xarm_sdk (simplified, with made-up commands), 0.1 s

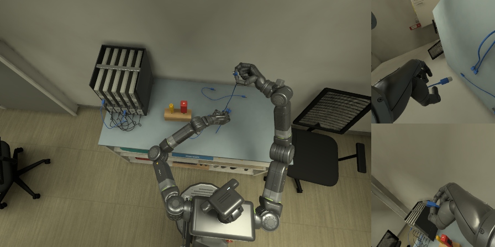R 634 23 611, -2 97 -23, 99 6 15, 1, tips 16 35 106, 18 56 108, 6 45 63, -10 43 56, -22 42 51. L 634 -6 205, 88 -31 -37, 34 94 3, 18, tips 17 -24 106, 17 -71 108, 6 -43 74, -10 -40 66, -21 -39 60. Base. Camera 99 184 1354, 35 3 -93, 10 -99 1
right.set_servo_cartesian([634.1, 23.4, 611.4, 145.7, -74.1, 126.8])
right.set_gripper_position(8)
right.move_thumb(16.0, 34.6, 105.8)
right.move_index(18.5, 56.5, 108.0)
right.move_middle(6.0, 44.7, 63.0)
right.move_ring(-10.3, 43.0, 55.8)
right.move_little(-22.1, 41.7, 50.6)
left.set_servo_cartesian([633.9, -5.7, 205.1, 174.8, 68.4, 155.0])
left.set_gripper_position(158)
left.move_thumb(16.8, -24.1, 106.4)
left.move_index(16.8, -70.5, 107.9)
left.move_middle(6.0, -43.3, 74.4)
left.move_ring(-9.8, -40.4, 66.2)
left.move_little(-21.0, -38.8, 59.9)
base.move(0.0, 0.0, 0.0)

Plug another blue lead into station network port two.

right.set_servo_cartesian([634.1, 23.1, 611.5, 145.7, -74.1, 126.8])
right.set_gripper_position(0)
right.move_thumb(17.0, 39.5, 103.5)
right.move_index(19.8, 50.3, 104.7)
right.move_middle(6.0, 44.3, 63.4)
right.move_ring(-10.7, 42.5, 55.6)
right.move_little(-21.6, 41.4, 50.9)
left.set_servo_cartesian([645.2, 0.1, 193.9, 174.0, 68.8, 145.9])
left.set_gripper_position(159)
left.move_thumb(16.7, -23.9, 106.4)
left.move_index(16.7, -70.5, 107.9)
left.move_middle(6.6, -43.4, 74.6)
left.move_little(-20.7, -38.7, 59.9)
